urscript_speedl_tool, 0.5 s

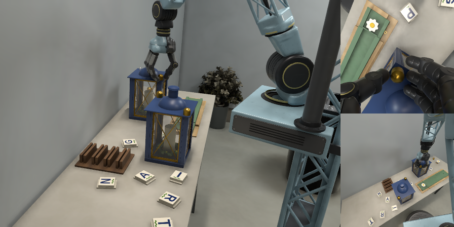R -14 417 1461, 0 100 0, -95 0 -31, 31, tips 0 -27 176, 30 23 178, 0 27 178, -30 24 177. Camera 651, 3 38 92, 100 -7 0

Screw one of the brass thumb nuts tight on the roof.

speedl(in_tool([0.000, 0.000, 0.000, 0.00, 0.00, -0.33]), a=5)
rq_move(199)
set_thumb([0.000, 0.003, 0.000])
set_index([0.000, 0.000, 0.000])
set_middle([0.000, 0.000, 0.000])
set_ring([0.000, 0.000, 0.000])
